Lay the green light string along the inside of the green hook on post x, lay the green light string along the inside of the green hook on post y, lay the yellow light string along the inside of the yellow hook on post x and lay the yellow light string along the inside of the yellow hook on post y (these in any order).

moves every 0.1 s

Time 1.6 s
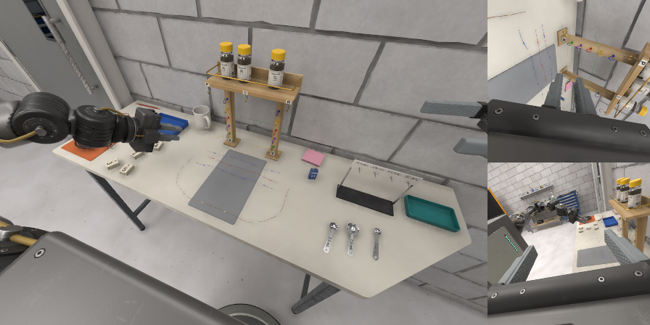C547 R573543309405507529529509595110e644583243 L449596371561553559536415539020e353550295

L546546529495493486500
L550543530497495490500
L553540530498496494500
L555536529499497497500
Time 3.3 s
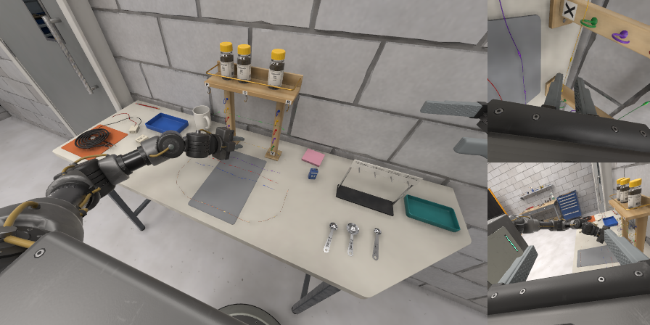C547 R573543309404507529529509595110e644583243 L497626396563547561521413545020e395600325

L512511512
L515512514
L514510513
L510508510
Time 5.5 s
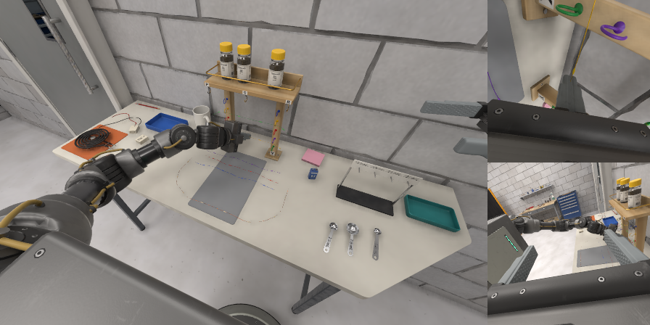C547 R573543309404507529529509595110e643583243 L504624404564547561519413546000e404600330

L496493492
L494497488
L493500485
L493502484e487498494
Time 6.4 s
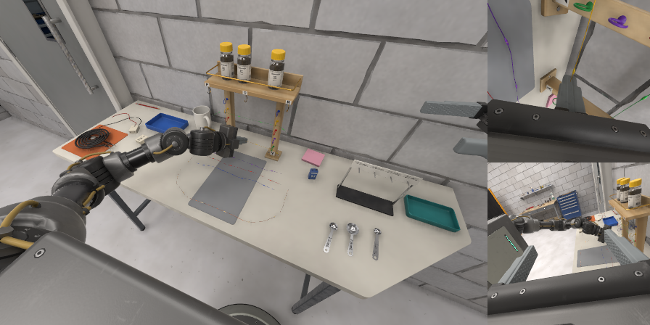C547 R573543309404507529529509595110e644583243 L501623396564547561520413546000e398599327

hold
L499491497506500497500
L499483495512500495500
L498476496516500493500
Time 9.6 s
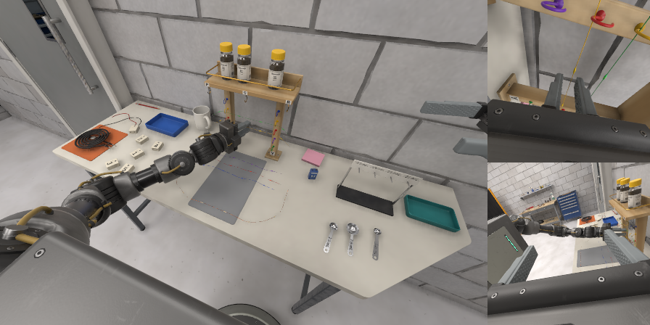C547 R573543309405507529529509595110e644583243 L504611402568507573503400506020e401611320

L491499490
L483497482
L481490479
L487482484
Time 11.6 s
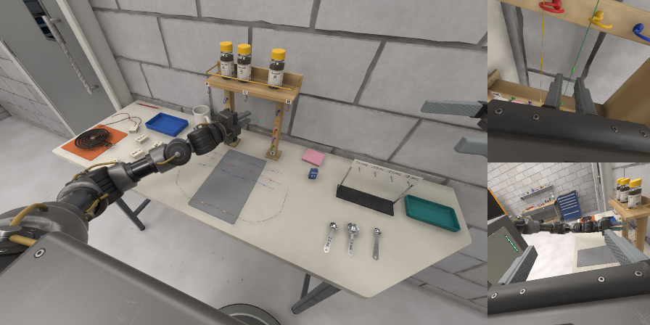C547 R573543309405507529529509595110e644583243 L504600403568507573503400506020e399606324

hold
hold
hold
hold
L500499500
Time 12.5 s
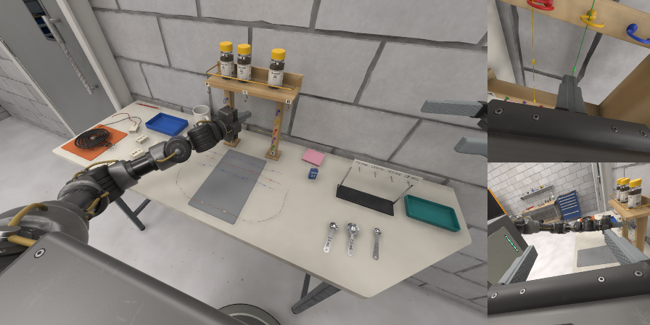C547 R573543309405507529529509595110e644583243 L504597404568506573501400507000e400605325

L501485503
L500485500
L498487497
L497492494
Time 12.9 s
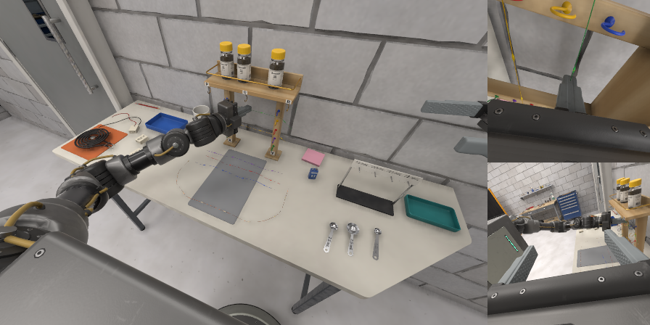C547 R573543309404507529529509595110e643583243 L504591404568506573501400507000e400602326

L495497489
L494500485
L493501483
L493501485
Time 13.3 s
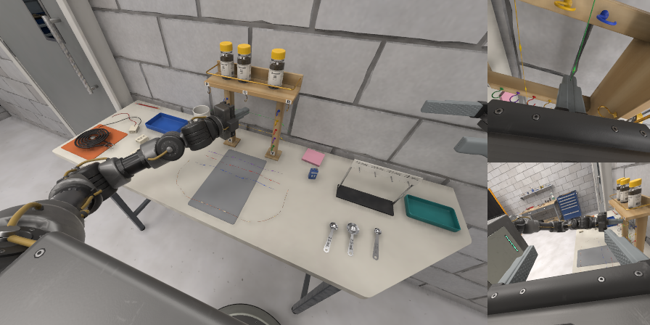C547 R573543309404507529529509595110e644583243 L501591398568506573501400507000e396602324

L495502490
hold
hold
hold
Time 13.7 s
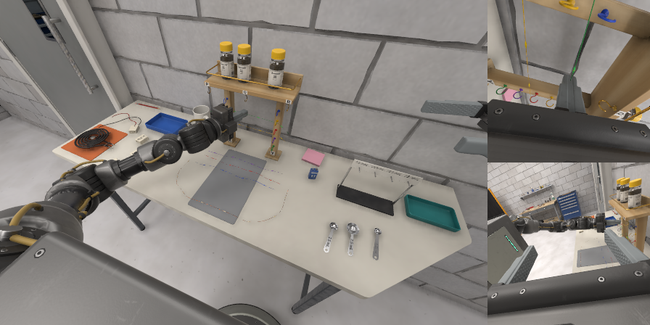C547 R573543309404507529529509595110e644583243 L501592396568506573501400507000e394603323

hold
hold
hold
hold
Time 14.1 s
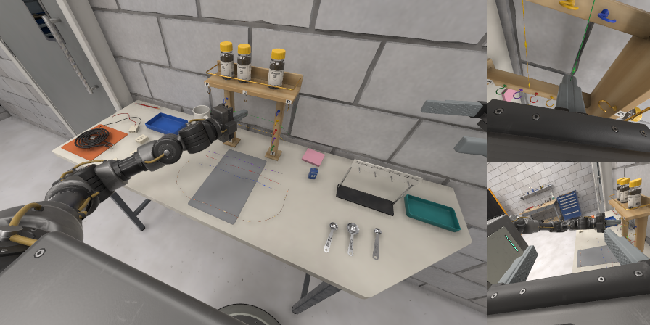C547 R573543309405507529529509595110e644583243 L501592397568506573501400507000e394603323

hold
hold
hold
L499509497494500503500
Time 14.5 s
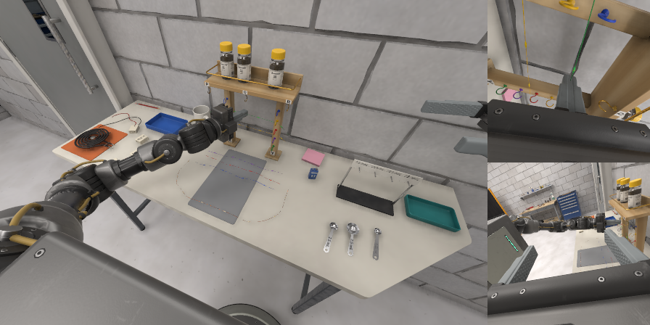C547 R573543309405507529529509595110e644583243 L501592396568507573501400508000e394603323

L498520494487500506500
L498530495483500508500
L499536498483501508500
L500539500483501508500
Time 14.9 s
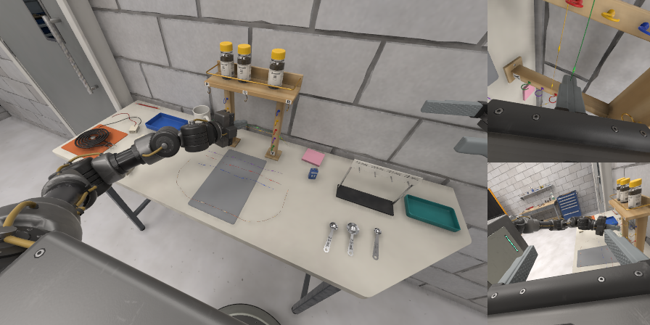C546 R573542309405507529529509595110e644583244 L500604395567528569511405528000e394599325

L500540500482500508500
L500541499482500509500
L501542499483501509500
L501535502485501508500
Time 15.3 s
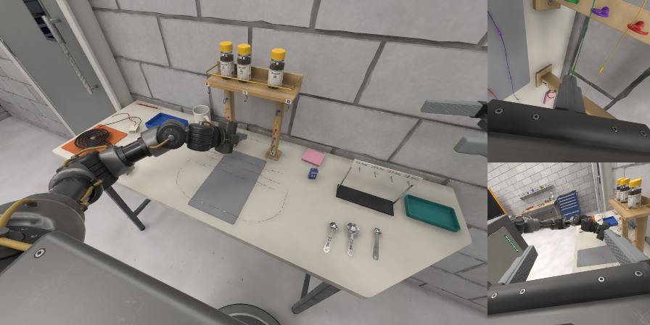C547 R573543309405507529529509595110e644583244 L500620395563550560521415549000e397596329

L503525506487500506500
L505513511492500504500
L507505515
L508501518
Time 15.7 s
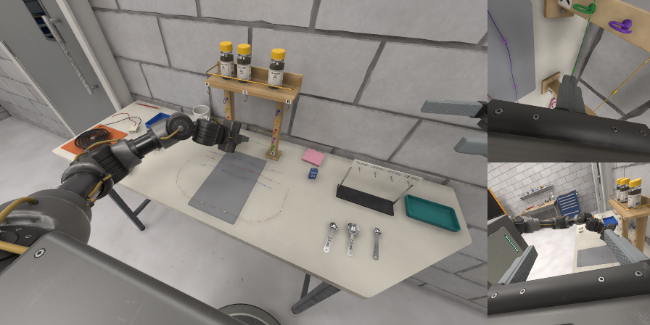C547 R573543309405507529529509595110e643583243 L502625400560558555525421556000e404595333

L508501517
L506505512
L502511505
L499514498
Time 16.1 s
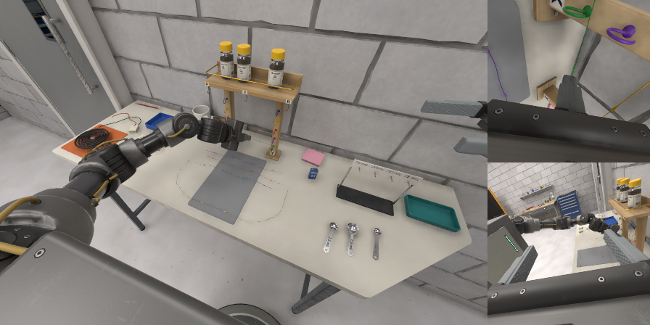C547 R573543309405507529529509595110e643583243 L504627403560558554525421556000e408595335

L497512495501500501500e496502497
L497511495
L498510496500500501520
L499508497
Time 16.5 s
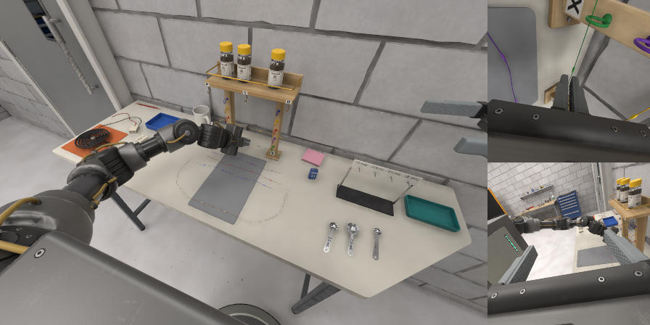C547 R573543309404507529529509595110e644583243 L503632402560559555526421556011e407597333

L500503499
hold
hold
hold
L492492493
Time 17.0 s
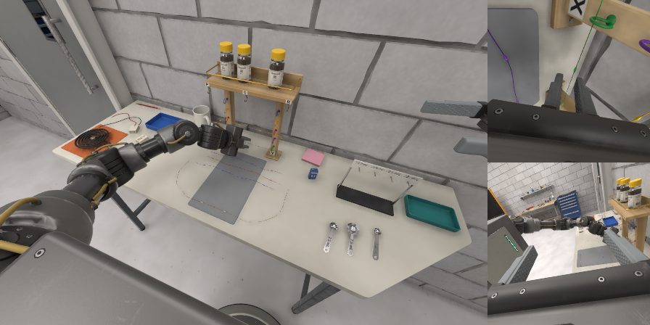C547 R573543309405507529529509595110e644583243 L503632402560559555526421556020e406597333

L485484485501500500500
L480478475503500499500
L481476471506500497500
L487467477507500496500
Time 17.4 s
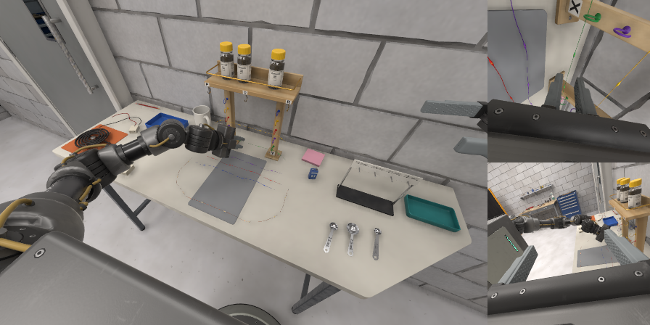C546 R573543309404507529529509595110e644583243 L496624392561555558524418552020e397595330

L494459490508500496500
L504458509508500496500
L511467521507500497500
L510480519505500498500
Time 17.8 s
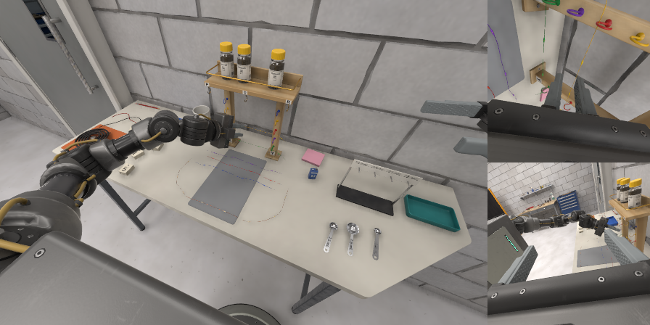C547 R573543309404507529529509595110e643583243 L498609396563546563520412544020e394592330

L504491509
L500498501
hold
hold
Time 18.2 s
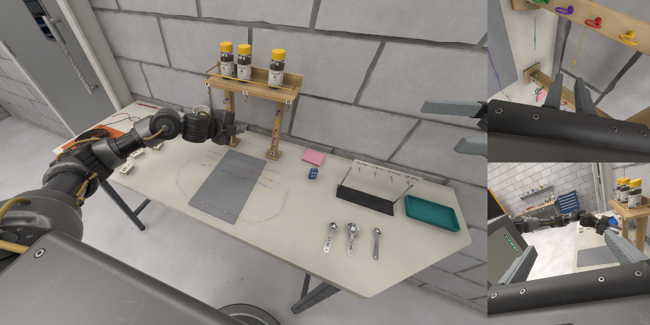C546 R573543309405507529529509595110e644583244 L498608397563545563520412543020e396591331

L508504508
L515507515
L516508516
L511507511
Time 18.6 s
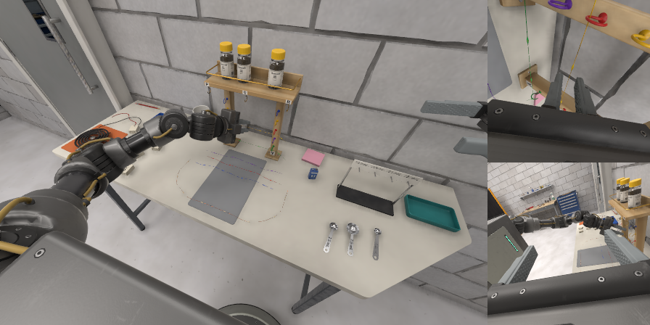C547 R573543309405507529529509595110e643583243 L503610401563545563520412543020e401593333

L505504505
hold
hold
L500500500500500500480
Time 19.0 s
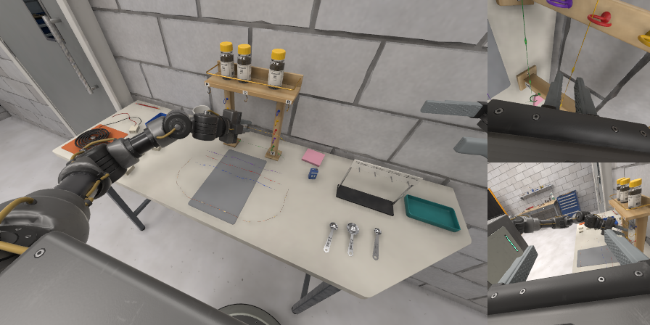C547 R573543309405507529529509595110e644583243 L504611402563545563520412543020e403594333

hold
hold
hold
hold
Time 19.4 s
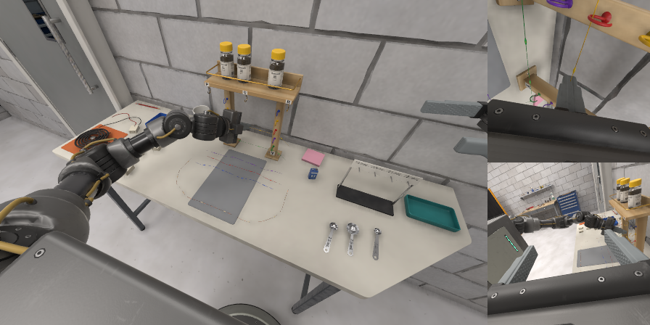C547 R573543309405507529529509595110e644583243 L504611402563545563520412543000e403594333

hold
L500499500
L500496501500500499500
L501493502499500498500
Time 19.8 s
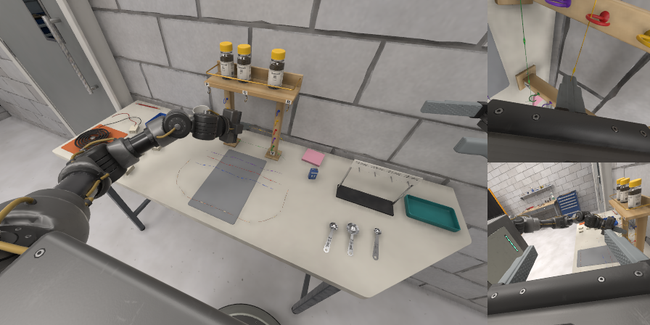C547 R573543309405507529529509595110e644583243 L504610403564544563519412543000e403594333

L501489503
L502487504
L501484503
L500485501
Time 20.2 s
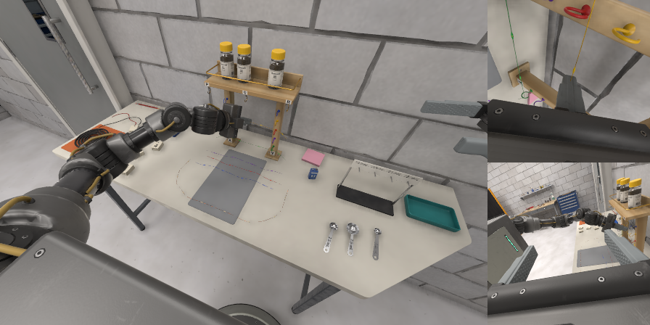C547 R573543309405507529529509595110e643583243 L504605404564544563518412544000e403591335

L499487497
L497492494
L495496489
L493500485
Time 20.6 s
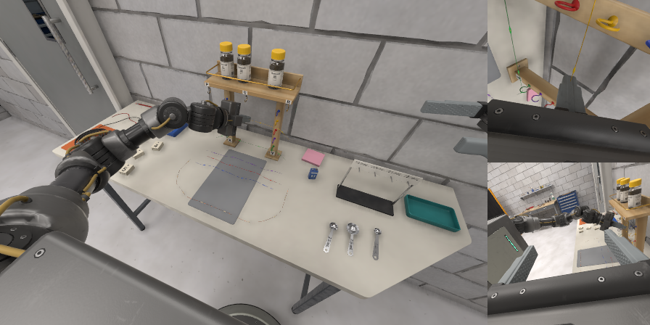C547 R573543309404507529529509595110e643583243 L503602401564544563518412543000e402589335

L493502483
L493502485
L495501490
hold
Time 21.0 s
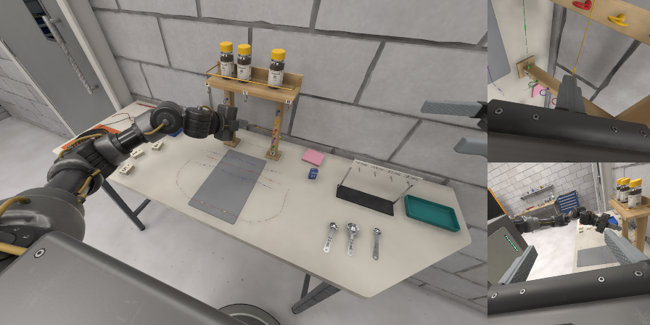C547 R573543309404507529529509595110e644583243 L501603396564544563518412543000e398590333

hold
hold
hold
hold
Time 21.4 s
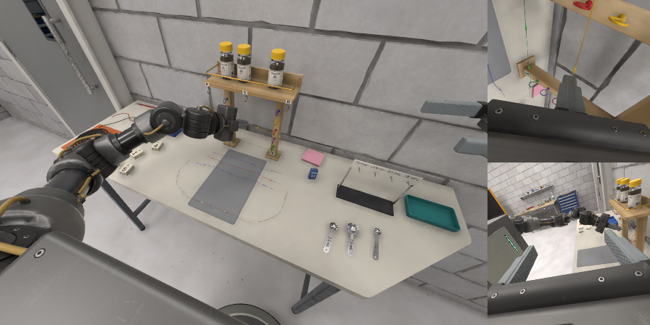C547 R573543309404507529529509595110e644583243 L501603396564544563518412543000e398590333

hold
hold
hold
hold
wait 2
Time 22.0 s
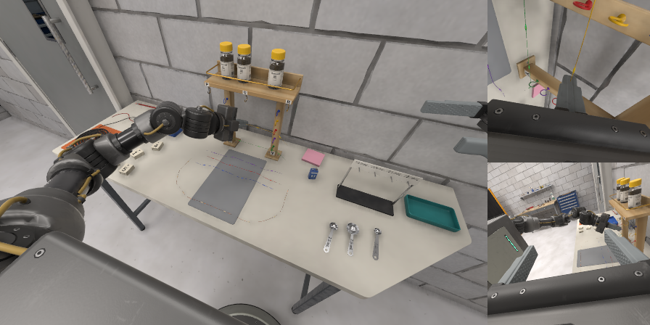C547 R573543309405507529529509595110e644583243 L501603396564544563518412543000e398590333

L499495498506500497500
L499491496512500495500
L498487496515500493500
L499484498515500493500
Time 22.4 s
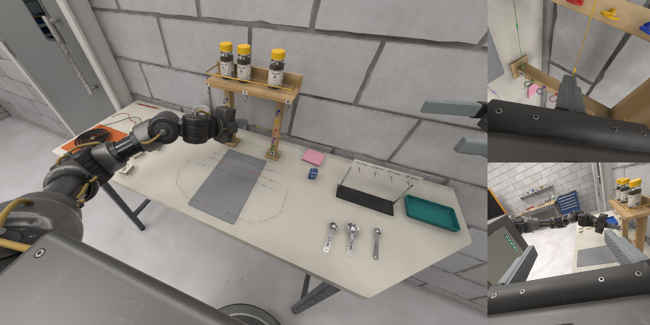C547 R573543309404507529529509595110e644583243 L500600395566533567514406533000e395594329

L500484500516500492500e494517485
L501485502516500492500
L501486505514499493500
L502488508512499494500
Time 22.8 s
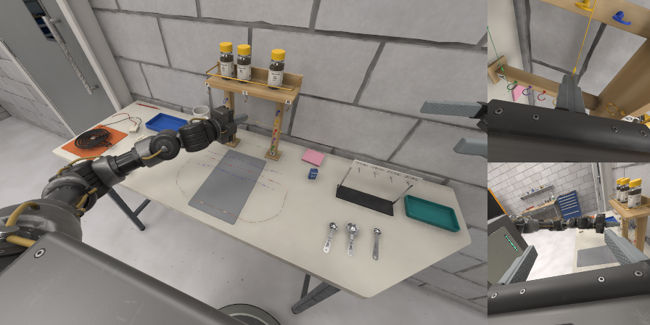C547 R573543309404507529529509595110e643583243 L501595396568513572505401514000e394601324

L505492512
L507497515
L509499518501500500500
L509502517501500500500
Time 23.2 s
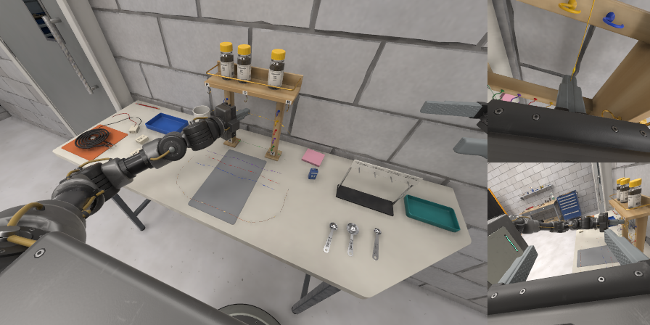C547 R573543309405507529529509595110e644583243 L503593401568507573502400508000e398603325

L506506512
L502511505
L498513498500500501500
L497512494
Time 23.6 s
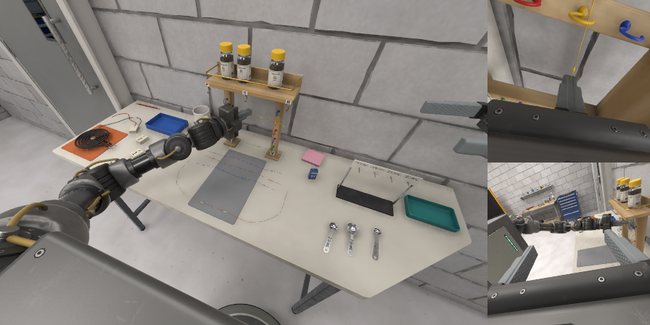C547 R573543309405507529529509595110e643583243 L505596404568506573502400507000e400605325

L497511494501500501500
L499511496501500501520
L500507498
hold
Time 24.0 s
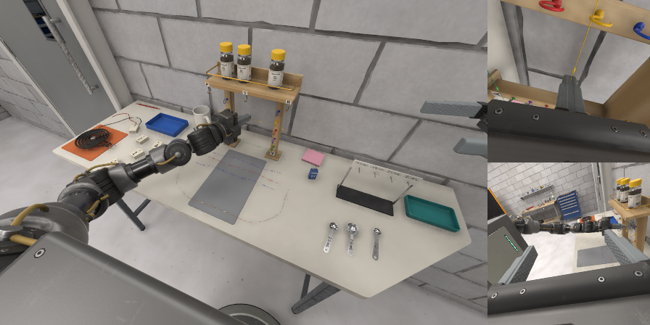C547 R573543309405507529529509595110e644583243 L504600402568507573503400506000e400606323

hold
hold
hold
hold
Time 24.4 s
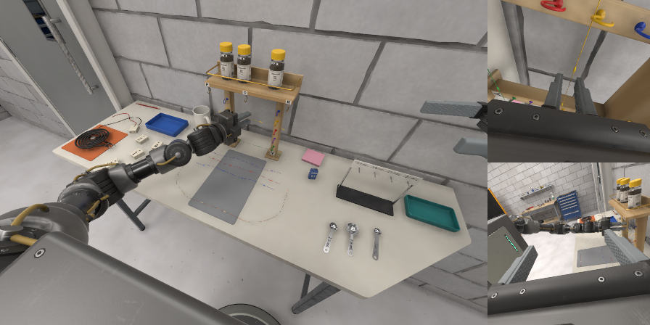C547 R573543309405507529529509595110e644583243 L504600402568507573503400506020e400607323

hold
hold
hold
hold
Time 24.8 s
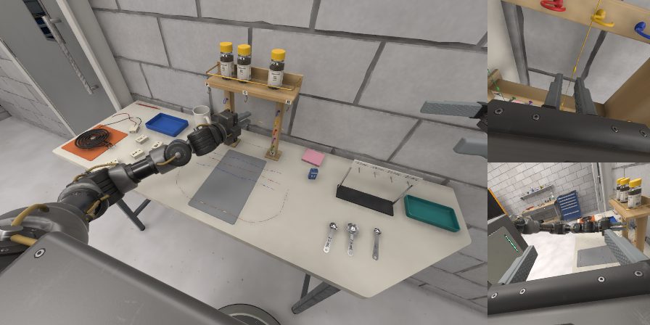C547 R573543309404507529529509595110e644583243 L504600402568507573503400506020e400607323

hold
hold
hold
hold
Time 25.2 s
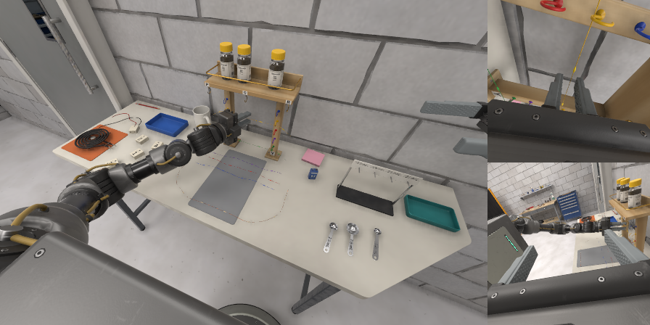C547 R573543309404507529529509595110e644583243 L504600402568507573503400506020e400607323

hold
hold
hold
L494500494
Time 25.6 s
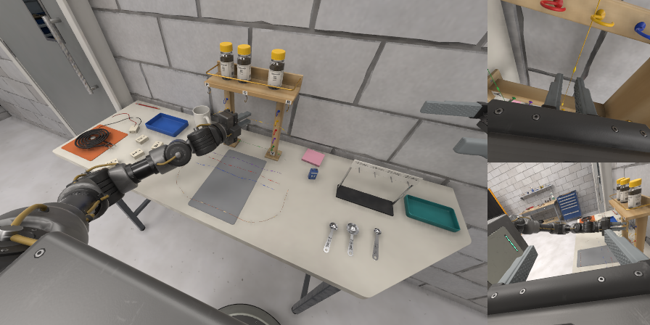C547 R573543309405507529529509595110e644583243 L504600402568507573503400506020e400607323

L487499487
L480498479
L478497476
L479498477
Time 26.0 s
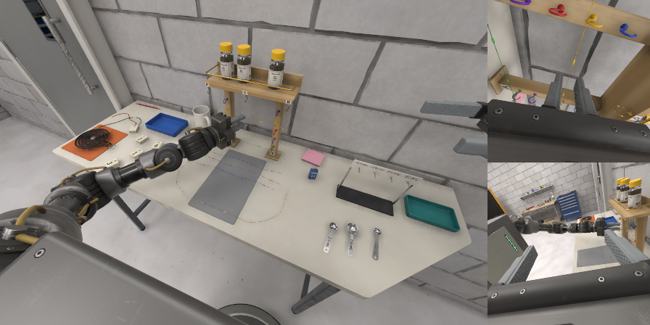C547 R573543309404507529529509595110e644583243 L497600396568507573503400506020e392605319

L483498482
L491499489
L497499496
hold
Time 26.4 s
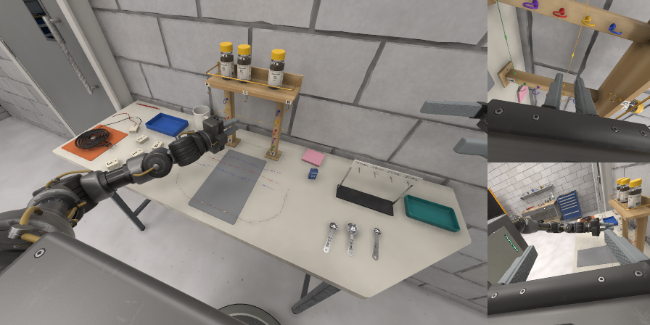C547 R573543309404507529529509595110e644583243 L493599391568507573503400506020e386604316

hold
hold
hold
hold
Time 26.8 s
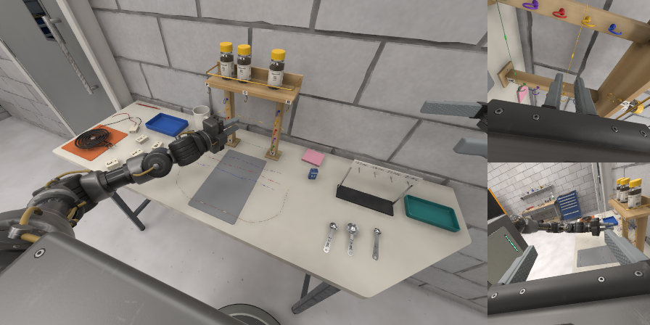C547 R573543309404507529529509595110e644583243 L493599391568507573503400506020e386604316

hold
hold
hold
